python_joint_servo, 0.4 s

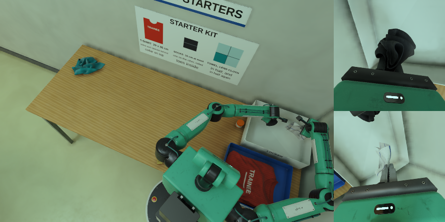R joints 95 37 -90 70 81 -67 -65, 823 -273 1078, 47 10 -88, 87 15 48, 2. L joints 84 -4 -86 45 63 -73 -38, 816 -70 970, 42 -1 -91, -91 2 -42, 19. Torso joints 649. Base. Camera -204 21 2303, 37 31 -88, 67 -74 3
right.servo_j([1.657, 0.651, -1.570, 1.229, 1.420, -1.177, -1.131])
right.gripper.move(0.002)
left.servo_j([1.471, -0.072, -1.501, 0.791, 1.104, -1.267, -0.671])
left.gripper.move(0.019)
torso.move(0.649)
base.move(0.000, 0.000, 0.000)

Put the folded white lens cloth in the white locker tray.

right.servo_j([1.610, 0.598, -1.543, 1.090, 1.372, -1.045, -1.205])
right.gripper.move(0.000)
left.servo_j([1.397, -0.133, -1.533, 0.647, 1.055, -1.129, -0.705])
left.gripper.move(0.010)
